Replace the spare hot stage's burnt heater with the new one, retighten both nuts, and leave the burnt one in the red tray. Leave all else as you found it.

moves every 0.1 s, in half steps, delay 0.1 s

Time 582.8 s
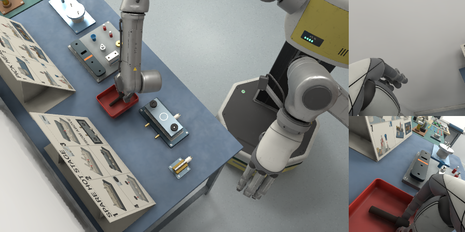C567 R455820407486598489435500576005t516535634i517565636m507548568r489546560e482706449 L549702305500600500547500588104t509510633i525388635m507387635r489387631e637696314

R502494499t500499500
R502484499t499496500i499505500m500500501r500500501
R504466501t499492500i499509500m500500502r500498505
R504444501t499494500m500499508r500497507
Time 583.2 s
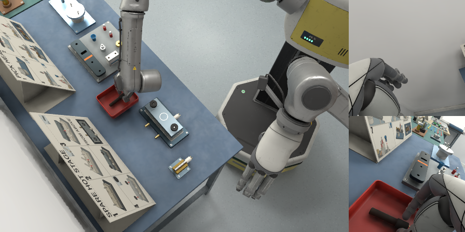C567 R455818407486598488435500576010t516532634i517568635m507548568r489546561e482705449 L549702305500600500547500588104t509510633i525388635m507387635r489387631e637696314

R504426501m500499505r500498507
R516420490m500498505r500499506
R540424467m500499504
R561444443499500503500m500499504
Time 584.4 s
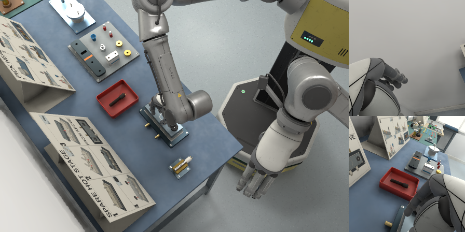C567 R493797372480597484437500578017t515527634i516575635m506547580r489543572e488699423 L549702305500600500547500588104t509510633i525388635m507387635r489387631e637696314

R587500421497500503500
R590500423495500504500
R588502423496500506500e557522408
R571522431497500503500e557532419
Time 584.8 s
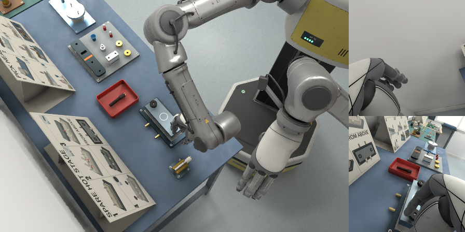C567 R512798355477596482438500578017t515527634i516575635m506547580r489543572e497704402 L549702305500600500547500588104t509510633i525388635m507387635r489387631e637696315

R547554446e548550437
R522572465498500501500
R503570484
R494558496
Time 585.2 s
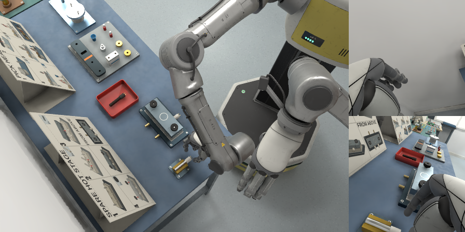C567 R520810344475595482438499579017t515527634i516575635m506547580r489543572e508714388 L549702304500600500547500588104t509510633i525388635m507387635r489387631e637696315

R494540500
R496522501
R500508500
hold
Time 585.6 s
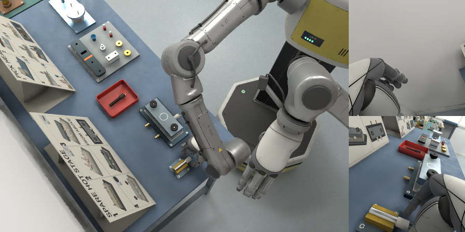C567 R519818343476595481438500578017t515527634i516575635m506547580r489543572e510720387 L549702305500600500547500588104t509510633i525388635m507387635r489387631e637696314

R501498502
hold
hold
hold
R501498502
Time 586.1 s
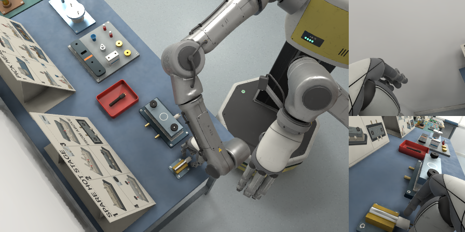C567 R519818343476595481438500578017t515527634i516575635m506547580r489543572e510720387 L549702305500600500547500588104t509510633i525388635m507387635r489387631e637696314

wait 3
Rt500502500i500498500
Rt501504500i500496500
hold
Ri500496500
Rt500503500i500496500
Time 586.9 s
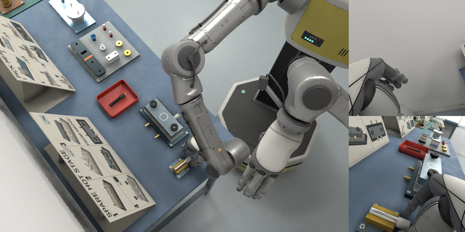C567 R519818343476595481438500578012t515531634i517572635m506547580r489543572e510720387 L549702305500600500547500588104t509510633i525388635m507387635r489387631e637696314

Ri500496500
Ri500496500
Rt500503500i500496500
Ri500495500
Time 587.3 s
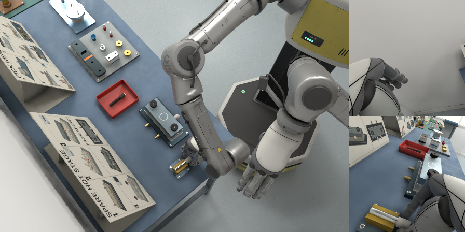C567 R519818343476595481438500578008t516533634i517568635m506547580r489543572e510720387 L549702305500600500547500588104t509510633i525388635m507387635r489387631e637696314

Rt500503500i500495500
Rt500498500i500497500
Rt501511497i502489496m500500499r500500498
Rt502524491i504478490m500500496r500500497
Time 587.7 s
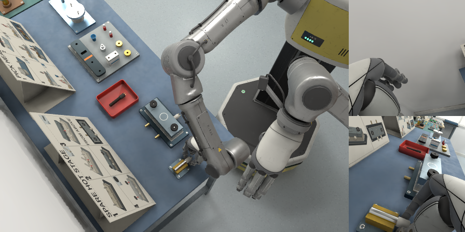C567 R519818343476595481438500578005t516534634i517564636m506547580r489543572e510720387 L549702305500600500547500588104t509510633i525388635m507387635r489387631e637696314

Rt504533486i506471485r500500497
Rt504532486m500500497r500500497
Rt504532486i506472486m500500497r500500497
Rt504532486m500500497r500500497
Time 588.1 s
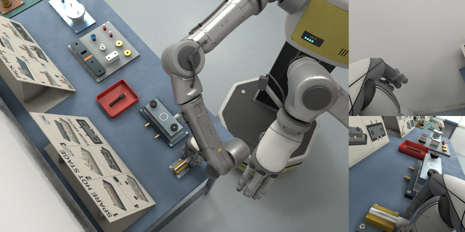C567 R519818343476595481438500578002t516536633i517561635m506548576r489543568e510720387 L549702305500600500547500588104t509510633i525388635m507387635r489387631e637696314

Rt504531486m500500497r500501497
Rt504531486m500500497r500501497
Rt504531486m500500497r500501497
Rt504531486m500500497r500501497
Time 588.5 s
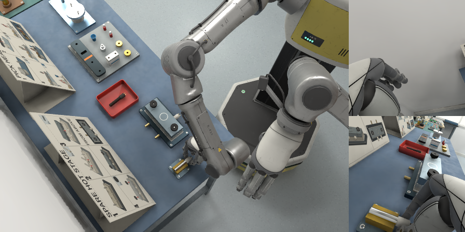C567 R519818343476595481438500578002t516537633i517561635m507548573r489544564e510720387 L549702305500600500547500588104t509510633i525388635m507387635r489387631e637696314

R501488502t504531486m500500497
R501474504t504531486m500500497r500501498
R503456503t504531486m500501498r500502499
R504440501t504531486
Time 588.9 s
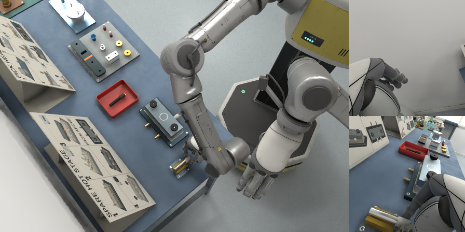C567 R518816343476595481438500578002t516537633i517561635m507548569r489545561e509719387 L549702304500600500547500588104t509510633i525388635m507387635r489387631e637696314

R502432518499500503500t504531486
R497434547498498505500t504531486
R497452577496498506500t504531486
R494478599494496508500t504531486
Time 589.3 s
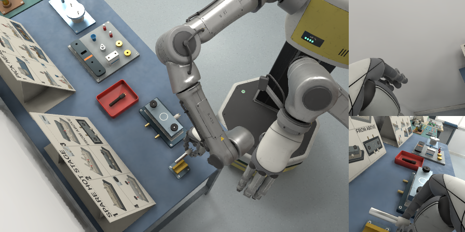C567 R518802348474594479437500578002t516537633i517561635m507549568r489547560e505709392 L549702304500600500547500588104t509510633i525388635m507387635r489387631e637696314

R494494610493496509500t504531486
R493500615493496509500t504531486
R495502614493496511500t504531486
R495502614493496511500t504531486
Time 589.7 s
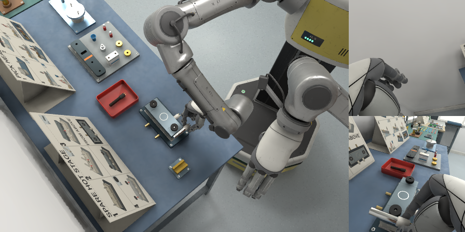C567 R516799370470591472434501575002t516537633i517561635m507549568r489547560e497705404 L549702305500600500547500588104t509510633i525388635m507387635r489387631e637696314

R495502614495498510500t504531486e476506542
R493502615494498508500t504531486e479508543
R494518599494496508500t504531486
R494544574496498508500t504531486
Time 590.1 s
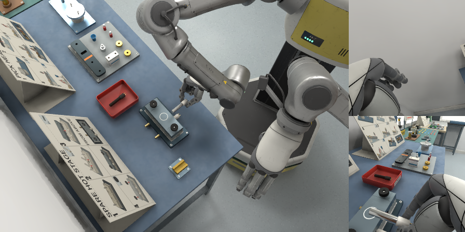C567 R514800395465587466432501573002t516537633i517561635m507549568r489547560e491706414 L549702305500600500547500588104t509510633i525388635m507387635r489387631e637696314

R492560543498500505500t504531486
R494560515t504531486
R498550501t504531486
R499536498t504531486
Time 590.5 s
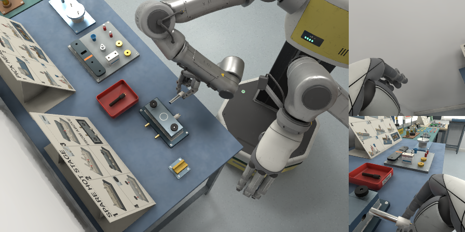C567 R512811405462585463431501572002t516537633i517561635m507549568r489547560e490717416 L549702305500600500547500588104t509510633i525388635m507387635r489387631e637696314

R500520500t504531486
Rt504531486
Rt504531486
Rt504531486
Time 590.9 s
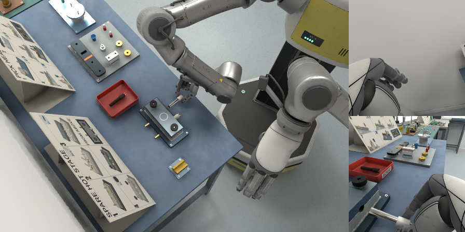C567 R511817404462585463431500572002t516537633i517561635m507549568r489547560e490721416 L549702305500600500547500588104t509510633i525388635m507387635r489387631e637696314

Rt504531486
Rt504531486
Rt504531486
R504498499t504531486
Rt504531486
Rt504531486
R503498501t504531486
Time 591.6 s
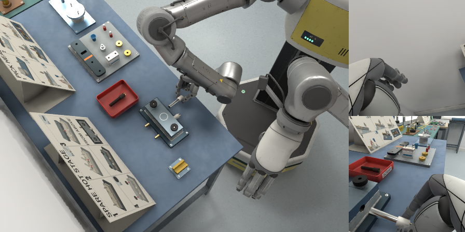C567 R512817404462585463431500572002t516537633i517561635m507549568r489547560e490721415 L549702305500600500547500588104t509510633i525388635m507387635r489387631e637696314

Rt504531486
Rt504531486
R497498497t504531486
R493498492502498499500t504531486
R490498491t504531486
R493498492t504531486
R494498496t504531486
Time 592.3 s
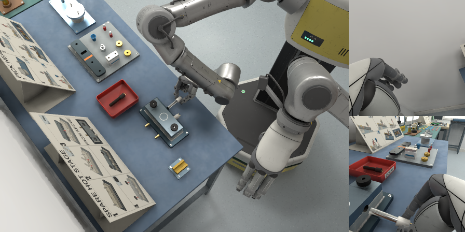C567 R510817403463585464430500572002t516537633i517561635m507549568r489547560e490719416 L549702305500600500547500588104t509510633i525388635m507387635r489387631e637696314

R497498497t504531486
R497498499t504531486
R499498498t504531486
R498500501t504531486
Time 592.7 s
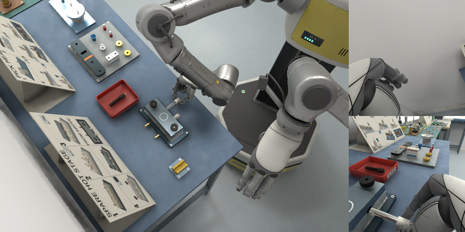C567 R508817402463585464430500572002t516537633i517561635m507549568r489547560e490719416 L549702305500600500547500588104t509510633i525388635m507387635r489387631e637696314

R498502501t504531486
R499500498501502497500t504531486
R501496497504504494500t504531486
R502490495507508491500t504531486
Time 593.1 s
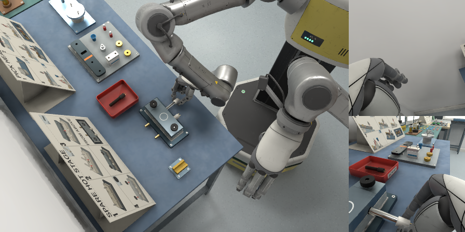C567 R508818401463586464431500572002t516537633i517561635m507549568r489547560e489718417 L549702305500600500547500588104t509510633i525388635m507387635r489387631e637696314

R504484492513510487500t504531486
R503482490514510485500t504531486
R501484489512510485500t504531486
R502490493506506492500t504531486
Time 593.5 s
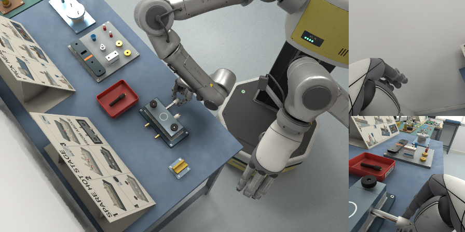C567 R508815400469591474436500577002t516537633i517561635m507549568r489547560e488713419 L549702305500600500547500588104t509510633i525388635m507387635r489387631e637696314

Rt504531486
Rt504531486
R503498501500500500500t504531486
Rt504531486
R496494495503502497500t504531486
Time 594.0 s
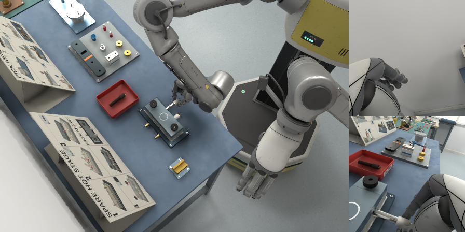C567 R508815399472593477438501578002t516537633i517561635m507549568r489547560e488712420 L549702305500600500547500588104t509510633i525388635m507387635r489387631e637696314

R492492488504504494500t504531486e501488502
R486494484t504531486e503488497
R481496483t504531486
R480496484t503531486
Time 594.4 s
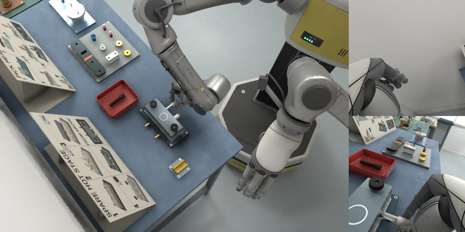C567 R505814396474594480439501579002t516537633i517562635m507549568r489547560e488709421 L549702305500600500547500588104t509510633i525388635m507387635r489387631e637696315

R481498483t503531486
R485498486t503531486
R490496489t503531486
R494496494t503531486
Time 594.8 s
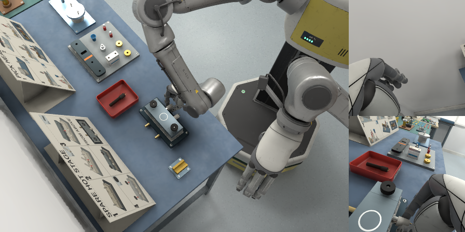C567 R501814393474595480439501579002t516537633i517561635m507549568r489547560e488708421 L549702305500600500547500588104t509510633i525388635m507387635r489387631e637696315

R496496495t503531486
R499496496501500502500t503531486
Rt503531486
Rt503531486
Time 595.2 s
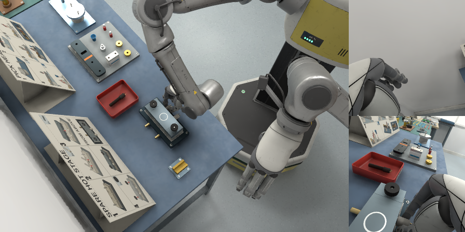C567 R500814392474594480439500579002t516537633i517562635m507549568r489547560e488708421 L549702305500600500547500588104t509510633i525388635m507387635r489387631e637696315

Rt503531486
Rt503531486
Rt503531486
Rt502524491i504478490
Rt500508498i501492498
R502494499t500499500i499500500
hold
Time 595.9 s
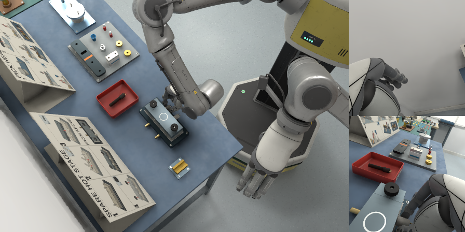C567 R500814392474594480439500579003t516536634i518563636m507549568r489547560e488708421 L549702305500600500547500588104t509510633i525388635m507387635r489387631e637696315

Rt500499499i500500499
R503494501i500500499
R503490503t500498500i500502499
R506476504t499494501i499507500m500499503r500499503
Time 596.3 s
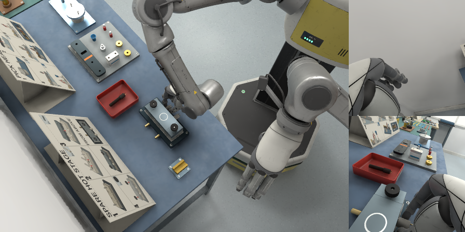C567 R500813392474594480439500579006t516534633i517565635m507549568r489547560e488708421 L549702305500600500547500588104t509510633i525388635m507387635r489387631e637696315

R506460504t498490501i499511500m500499504r500497507
R506442504t498491501i499511501m500499508r500497507
R502432506500496500500m500500505r500498506
R496450506503474497500m500501504r500499504
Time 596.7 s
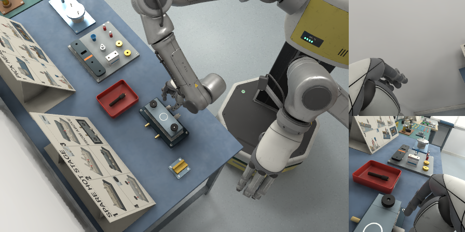C567 R501803393474594480439500579021t514525634i516577635m507547574r489544567e487702425 L549702305500600500547500588104t509510633i525388635m507387635r489387631e637696314

R491476503507450496500m500500502r500500503e494462538
R488490502509438495500m500500502e495464540
R485492501509434495500m500500502
R484494501509434497500m500500502
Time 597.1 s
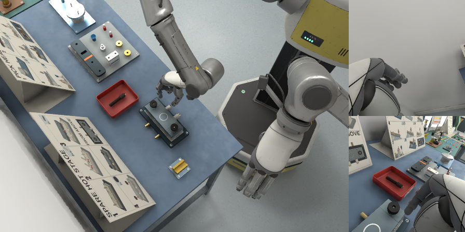C567 R498799393486596477414500551023t514523634i516578636m507548577r489544571e486693433 L549702305500600500547500588104t509510633i525388635m507387635r489387631e637696314

R483496500509434497500m500500502
R483498500510434499500
R483496500511434501500m500500501
R482496498511432501500e501496582
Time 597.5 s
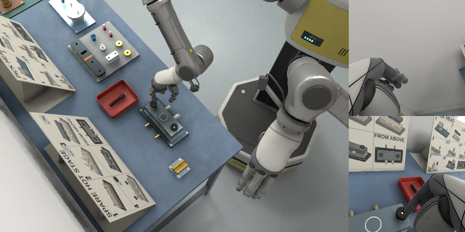C567 R495798393499598481400500503023t514523634i516578636m507548579r489544571e485688447 L549702305500600500547500588104t509510633i525388635m507387635r489387631e637696314

R484496497509432501500e502506590
R483498500510434503500e505504575
R483496500508434506500m500500501e506504568
R485498499508434506500e508504559
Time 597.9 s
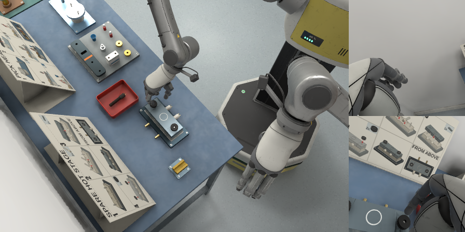C567 R491798392505600492411500454023t514523634i516578636m507547580r489544571e486688464 L549702305500600500547500588104t509510633i525388635m507387635r489387631e637696314

R485498499506434506500e508504548
R489500498504438507500e506504536
R491504499504444505500e503506522
R491514499501460504500
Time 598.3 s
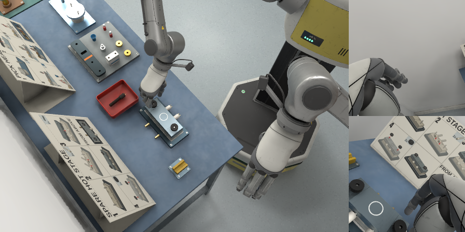C567 R487799392501600500447500415023t514523634i516578636m507547580r489544571e488689476 L549702305500600500547500588104t509510633i525388635m507387635r489387631e637696314

R491526499499476503500
R496530501
R502524499500498500500
R503514501
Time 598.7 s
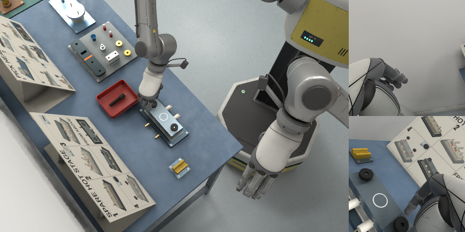C567 R486805392500600500457500410023t514523634i516578636m507547580r489544571e487690474 L549702305500600500547500588104t509510633i525388635m507387635r489387631e637696314

hold
hold
hold
Rt500503500i500497500
Rt501506500i500493500
